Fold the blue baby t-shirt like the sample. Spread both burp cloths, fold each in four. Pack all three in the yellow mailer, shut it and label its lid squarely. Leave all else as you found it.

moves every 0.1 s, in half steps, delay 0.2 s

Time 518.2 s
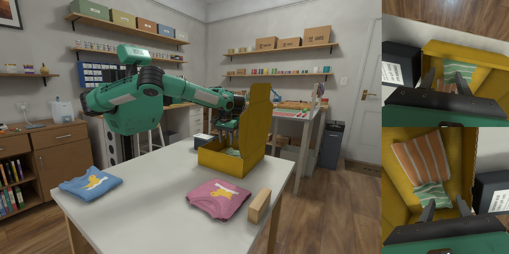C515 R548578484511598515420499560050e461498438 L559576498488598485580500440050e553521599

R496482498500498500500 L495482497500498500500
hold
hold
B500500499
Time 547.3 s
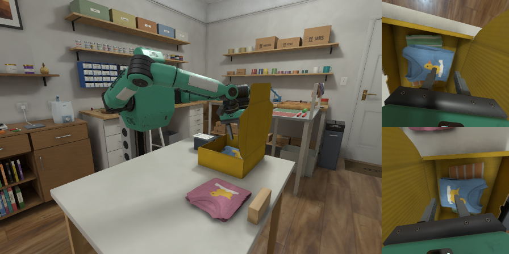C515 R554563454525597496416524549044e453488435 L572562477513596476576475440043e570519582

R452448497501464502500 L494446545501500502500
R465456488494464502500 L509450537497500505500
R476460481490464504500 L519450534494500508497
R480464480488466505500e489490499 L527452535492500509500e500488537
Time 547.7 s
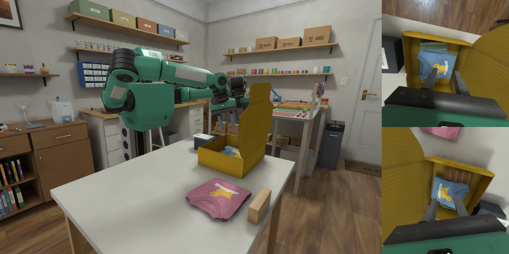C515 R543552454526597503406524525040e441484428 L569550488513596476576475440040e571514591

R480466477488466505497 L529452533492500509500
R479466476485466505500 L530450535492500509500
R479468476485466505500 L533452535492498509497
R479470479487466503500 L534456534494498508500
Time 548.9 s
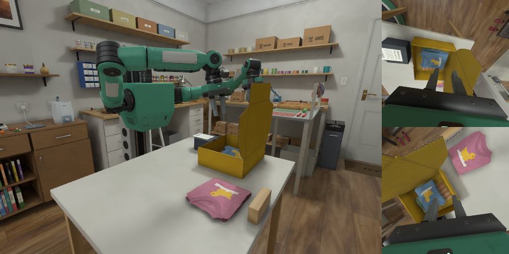C515 R531533440519598491416512447034e430479425 L589525507495591460581480445031e571511612

R483480483485466505500 L515490505498498507500e501494492
R484482485485466505500 L515488503498498507500
R487484488487466503500 L517490498498500507500
R490486488492466497500 L519492497498500507500
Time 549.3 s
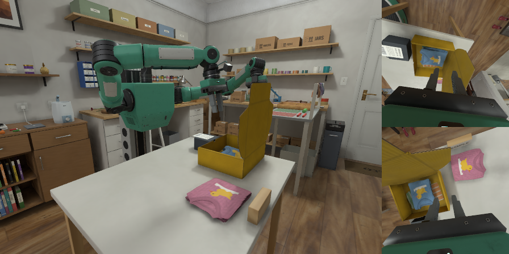C515 R529530437519597488430505429031e427478424 L593522509490590457583483446031e571511613

R491486487498464491500e473510484 L519492497498498507500
R493486482499464490500 L519490497497498505500
R496484483501464489500 L519490494497498505500
R500486482501464489500 L520492493498498507500
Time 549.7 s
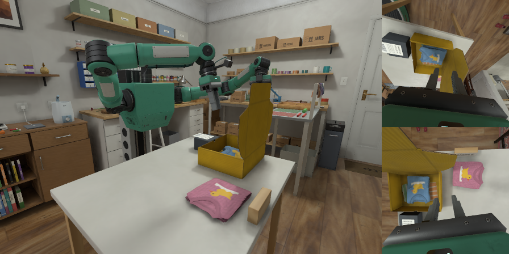C515 R527527433525596488453501412031e423479422 L598521508485588456584488447031e571511610

R503488479501466489500 L520494493500498506500
R507488478499466487500 L520494493500498506500
R507488478499466487500 L520494493498498507500
R509486477501464489500 L520494493497498505500
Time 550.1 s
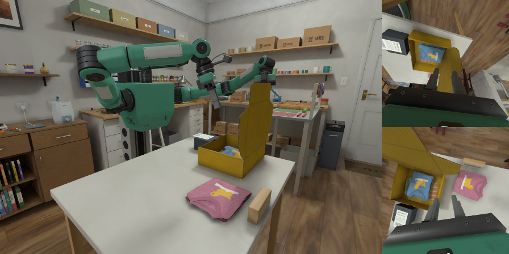C515 R528524429535593496477504403031e417483418 L603520507482587455585491448031e571511606

R512488477499464490500 L519494491497498505500
R513488478499466490500 L516496491498498507500
R514490477501466489500 L516496491498498507500
R514492477501464489500 L515496493498498507500
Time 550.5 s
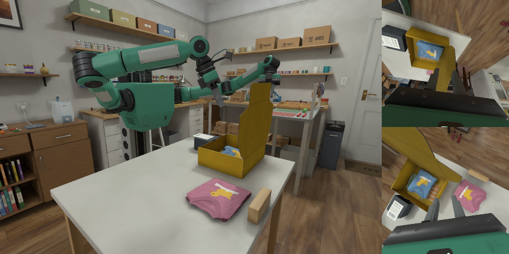C515 R530522424543590506504505400031e415489416 L608519505478585453586494449031e571510602

R514492477499464487500 L513496494498498507500
R517492480499464487500 L510496494
R517494483499466487500 L509498492498500504500
R517496483501466489500 L506500492498504504500
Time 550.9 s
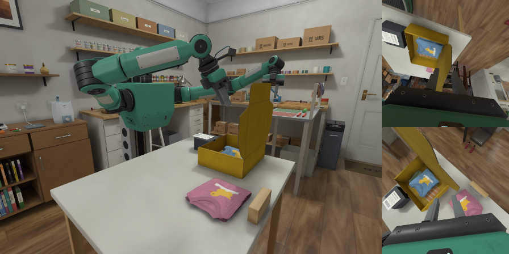C515 R533520419547587516527504404031e417494414 L611518503474583451587498450031e571510597

R518498484499466490500e535516507 L503504492500508503500
R521502487499466493500 L501508489500510500500
R521508487500468497500 L501512489500510500500
R525514489500468500500 L498514489500510500500
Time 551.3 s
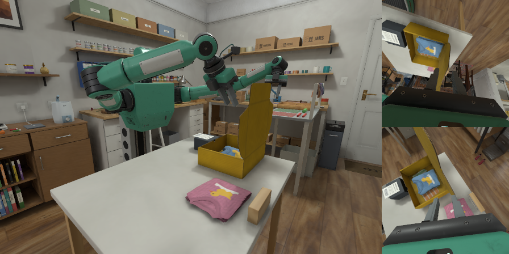C515 R538520415548583530553500415031e422499414 L613519501470582452585500447031e571509591

R526516491498470501500 L498514489500510500500
R523516493498470501500 L496512490499510498500
R517512496499470498500 L498508494499508498500
R507508499499482498500 L496502498
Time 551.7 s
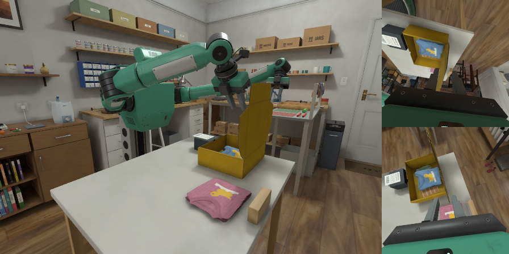C515 R544523412539583540571500430031e435501418 L613522498466582454581501441031e570510586

R498502501500494500500 L496500501502502499500
L494498502
hold
R498498501
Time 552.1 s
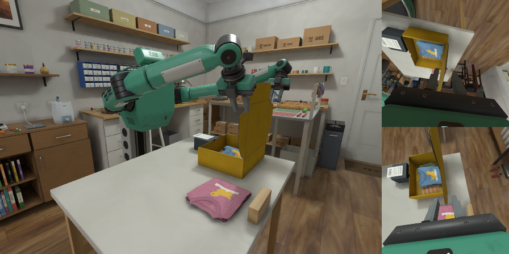C515 R546525412535583545579500438031e443502422 L614524497465582455579500438031e569510584

hold
hold
L497498503
hold
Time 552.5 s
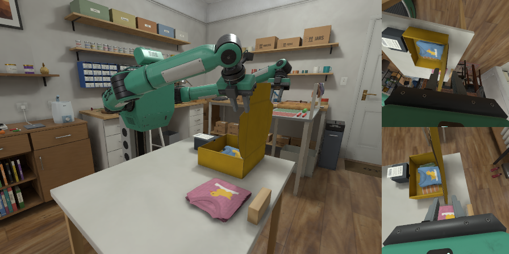C515 R546525412535583545579500438031e443502422 L613523498465583456579500438031e569510584

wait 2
R499514508500500500495 L488514489500500500495
R503532516500500500491 L478532477500500500491e500516494
R507544520 L474542470
R510546521500500500496 L472544471498500501495
R511542522 L474544473
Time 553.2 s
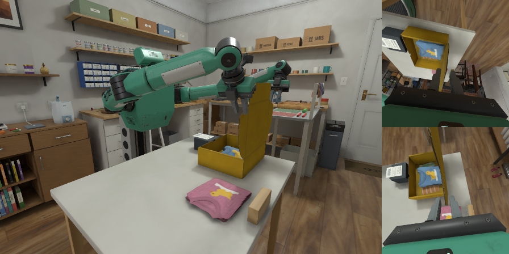C515 R546528413535583544579500438022e442504421 L612527495465583456579500438022e570512584

R513540524499500498495 L478540477500500500496
R511534522 L481532482
R509526516 L485524486
R505512509 L489514494
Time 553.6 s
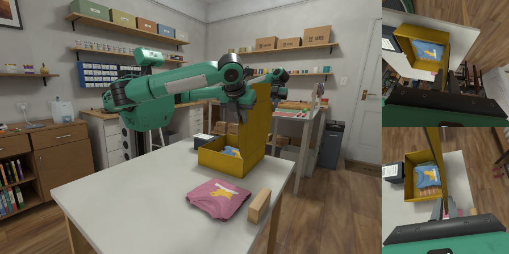C515 R549537417535583544579500438013e442509420 L607536489465582456579500438013e570517584

R500504506
hold
hold
hold
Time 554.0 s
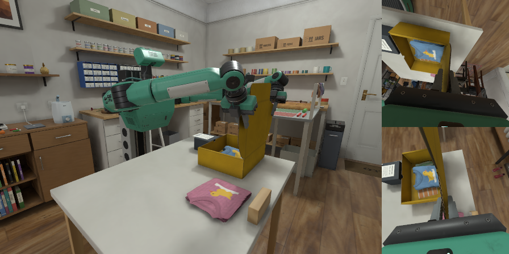C515 R551541420535583544579500438013e443511420 L605540487465583456579500438013e571520584

L498498501
R497498503500508500500 L497498503500492500500
R492498507500524500500 L491498505500478500500
R488498508500534500500e459490480 L487498509502466499500e507502547
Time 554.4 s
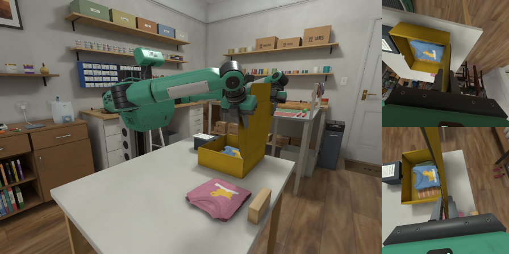C515 R551541420535583544578500438013e443511420 L605540487465582455579500439013e571520584

R488496510502538499500 L487496509502462499500
R489496512502538499500 L487496506502462499500
R491498511502538499500 L485500505500462500500
R492500509500538500500 L487498503500462500500
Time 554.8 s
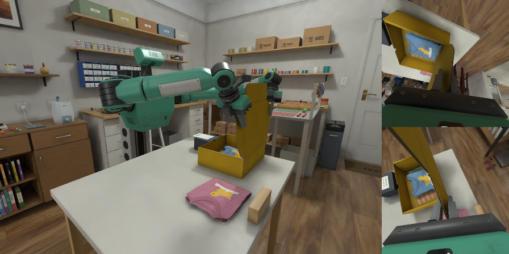C515 R549541421545583534561500421013e434509416 L603540488477583449592500460014e572520594

R492498509500538500500 L487498503502462499497
R495498512500538500500 L486496502502462499508
R495498512499538498500 L486496502502462499500e499486520
R496496514499538498500 L484496500502462499500e499484511
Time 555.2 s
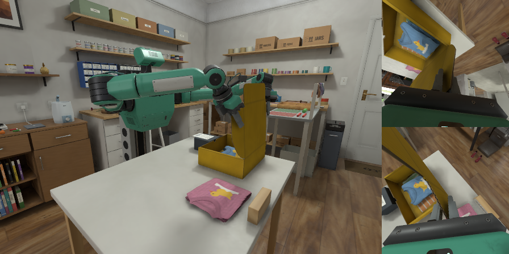C515 R548541423552583521537500407014e427505414 L601540489492584446599500487012e572520602

R496496514499538498500 L484498500502462499500e500488506
R497498515500538500500 L485498497502462499500e498486501
R499498514500540500500 L485498495502462499500
R499498514499540498500 L485496495502462499500
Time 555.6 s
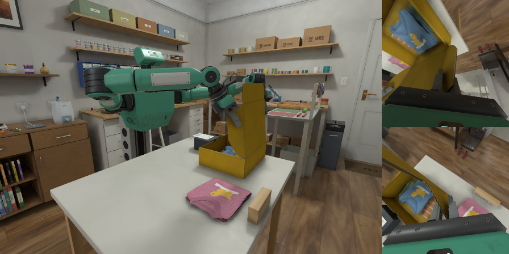C515 R547541426556582506510500400014e423500414 L599540489508584447599500514013e572517606

R500496516499538498500 L485496495503462500500
R502496514500538500500 L486498496503462500500
R503498513498538501500e528466523 L486498493503462500500
R503498513498538501500 L486498493502462499500
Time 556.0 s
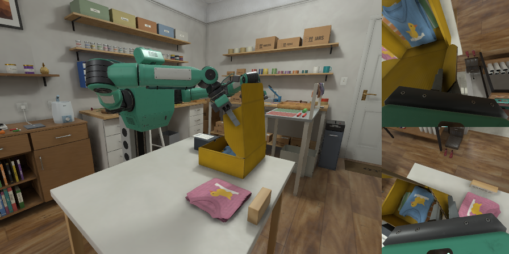C515 R547541428556582490482501402013e424494416 L596540489521585452591500541013e572514606

R502496514498540501500 L486498493502462499500
R503496513500540500500 L486498493503462500500
R506496513499538498500 L488498492503460500500e496482459
R505496512498538501500 L489498491503462500500e495480457
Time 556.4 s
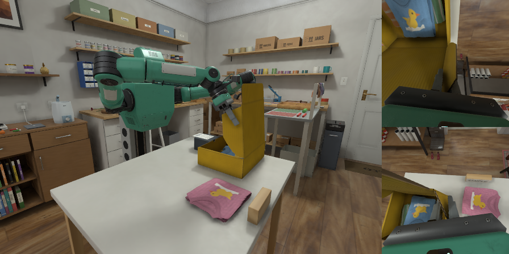C515 R548541431551583475455500411013e429487421 L594540487534585460577500564013e572511602

R505498512498540501500 L488498489503462500500e493484453
R508498512498540501500 L491498489501462502500e493490453
R508498512498538501500 L491498489501460502500e492490451
R508498512500538500500 L494498490503462500500e491490450
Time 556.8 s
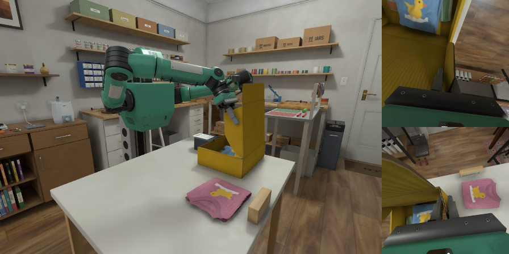C515 R549541432543582464435501424013e437483426 L592540486542586470559500581013e571507594

R508498509500538500500 L492498488503462500500e489492448
R508498509498540501500 L492498488503462500500e487490445
R509498511498538501500 L494498487501462502500
R508498509500530500500 L494498490501470502500
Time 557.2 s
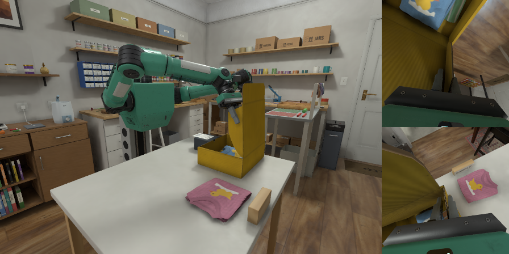C515 R551541434532583453417501445013e445480433 L591540483547586483534500594013e569505585

L495498494502484499500
R500498503498504501500 L496498498502496499500
hold
hold
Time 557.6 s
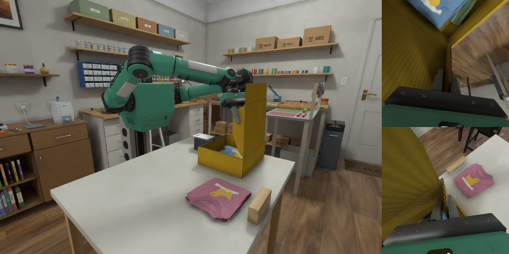C515 R553541435521583448407501463013e452480439 L591540481549587493513500599013e567504578

R498496504
R498496504500498500503 L496498501502502499503
R494496502500488500500 L495498504501512492500
R490498501498474501505 L495496510498524486506
R486498499498468501500 L495496512497532487500
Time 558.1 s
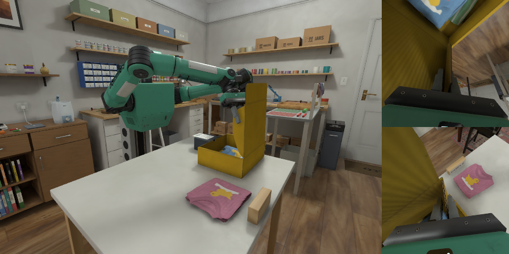C515 R553541435521582447407500463013e452480439 L591540481549587493514501599013e567504578

R484498500500468500506 L496498514498534494506
R486498499500468500500 L498498513500532500500
R486498496500468500506e466506474 L498498513500532500506e506506537
R485498495501468502500e466506474 L501498513500532500500e506506540
